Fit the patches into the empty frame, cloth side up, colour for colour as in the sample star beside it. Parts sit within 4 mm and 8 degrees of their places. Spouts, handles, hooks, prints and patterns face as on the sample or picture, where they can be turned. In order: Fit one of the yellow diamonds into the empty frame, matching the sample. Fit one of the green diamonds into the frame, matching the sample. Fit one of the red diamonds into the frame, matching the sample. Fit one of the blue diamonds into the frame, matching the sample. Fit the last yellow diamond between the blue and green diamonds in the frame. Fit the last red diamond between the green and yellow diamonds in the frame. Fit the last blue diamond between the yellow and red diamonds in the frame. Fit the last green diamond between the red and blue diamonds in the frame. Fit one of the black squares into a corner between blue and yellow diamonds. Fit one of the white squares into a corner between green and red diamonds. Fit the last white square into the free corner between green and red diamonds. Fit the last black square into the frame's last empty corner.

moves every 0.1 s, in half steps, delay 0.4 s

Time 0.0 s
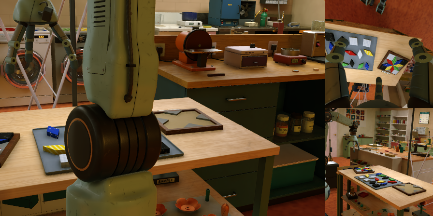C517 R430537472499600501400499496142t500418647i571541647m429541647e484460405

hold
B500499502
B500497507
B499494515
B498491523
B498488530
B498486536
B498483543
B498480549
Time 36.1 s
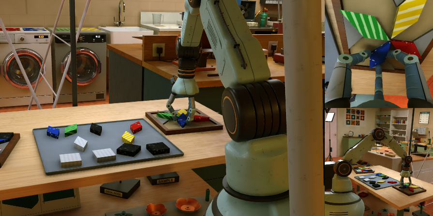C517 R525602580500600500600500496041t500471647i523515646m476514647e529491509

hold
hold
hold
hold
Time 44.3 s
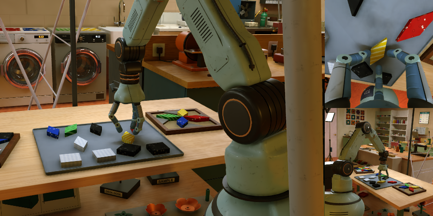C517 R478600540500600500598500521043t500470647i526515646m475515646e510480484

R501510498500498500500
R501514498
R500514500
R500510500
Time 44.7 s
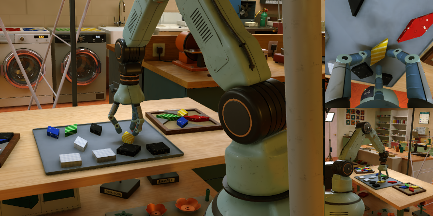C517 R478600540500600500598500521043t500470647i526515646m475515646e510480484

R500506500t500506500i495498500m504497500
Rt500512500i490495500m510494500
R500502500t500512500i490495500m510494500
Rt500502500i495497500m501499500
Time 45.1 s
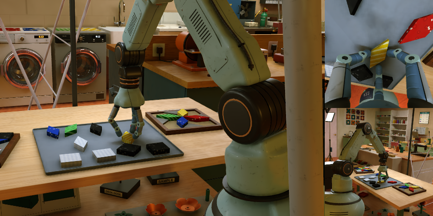C517 R478603540500600500598500522043t500470647i526515646m475515646e509481485

Rt500501498i496497497m505497497
Rt500503497i493495495m507495495
hold
Ri494496497
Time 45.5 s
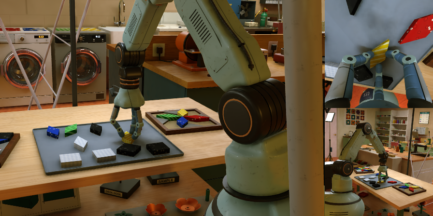C517 R478603540500600500598500522032t500479647i522513648m478513648e509481485

R500502500
R500496500
R500486500
R501472503
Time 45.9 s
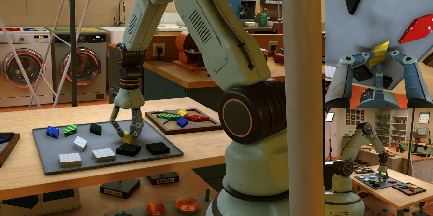C517 R478603540500600500598500522030t500477646i519513645m481513646e509481485

R506460507500504500500
R520458522500516500500
R537458543500530500500
R558468568501548498500
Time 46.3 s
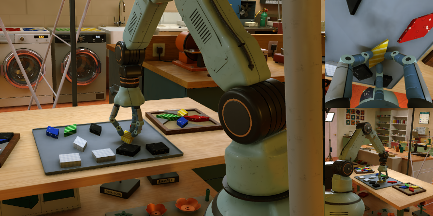C517 R478601540500600500598500522030t500476646i518513645m482513645e509480485

R575480585501562498500
R583494594500568500500
R584504597500568500500
R584512597501568498500
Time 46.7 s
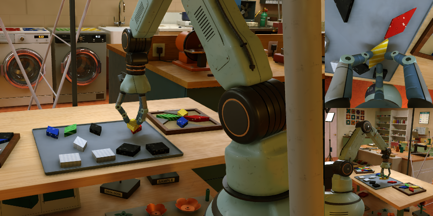C517 R484592547500600500600500506030t500476647i518513645m482513645e513478484

R578518590501562498500
R565520573501552498500
R547520553501538498500
R524516528503520499500
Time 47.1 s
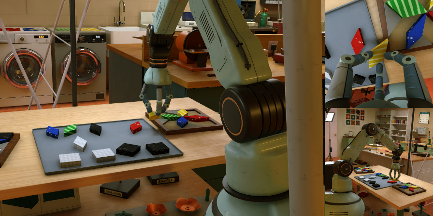C517 R502591568500600500590500456030t500476647i518513645m482513645e519482495

R507510509
R501504503502502501500
hold
R500500500
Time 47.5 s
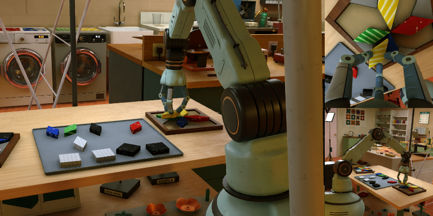C517 R514595582500600499569499428030t500476647i518513645m482513645e525490507

hold
hold
R497502497
R493504495
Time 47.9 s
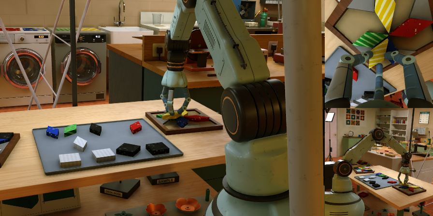C517 R515596583500600500568500426030t500476647i518513645m482513645e526491508

R494508498
R500510500
R503508503
R507506505
R508504507
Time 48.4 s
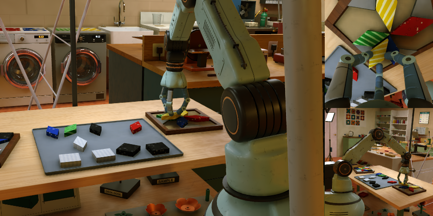C517 R514597582500600500568500427030t500476647i518513645m482513645e525491508

R506504507
R505506504
R502506501
R500506500
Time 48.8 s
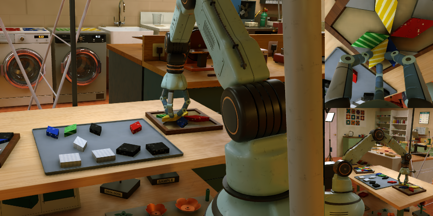C517 R515599583500600500568500427030t500476647i518513645m482513645e525492509

R498506499
R498506499
hold
hold
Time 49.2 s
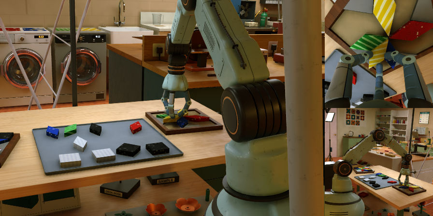C517 R516600583500600500568500427030t500476647i518513645m482513645e526493510

hold
Rt500505498i498496499m502497499
Rt500501499i502498500m499499500
Rt500497500i506501501m494501501
Rt500495500i507502501m493502501
Rm494502501
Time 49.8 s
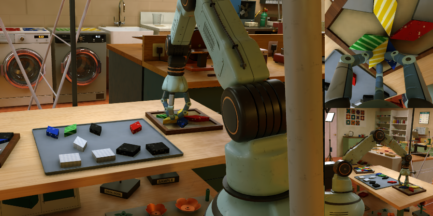C517 R515601583500600500568500427030t500476647i518513645m482513645e525493510

hold
R500498500
R500492500
R496484499500498500500t500499500i501500500
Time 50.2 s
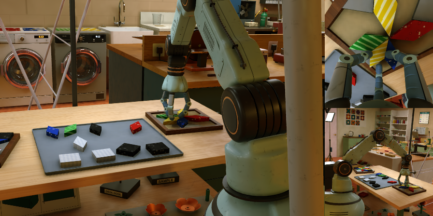C517 R515601583500600500568500427036t500473646i523513646m478513646e525493510

R489478494500494500500
R466476483500480500500
R433480467500460500500
R405492450498444499500
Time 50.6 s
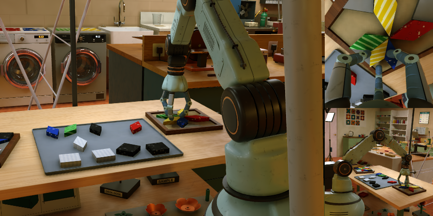C517 R515600583500600500568500427042t500471646i525515646m475514646e525493510

R389504442498432499500
R396514447500436500500
R418520457499450502500
R450520473499470502500
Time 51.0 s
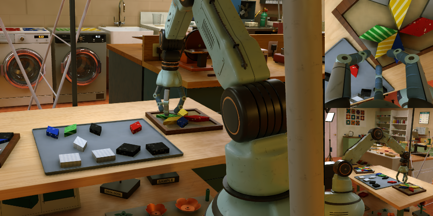C517 R508595580500600501579500439043t500470646i526515646m475514646e522490505

R477518487499484502500
R492512497
hold
hold
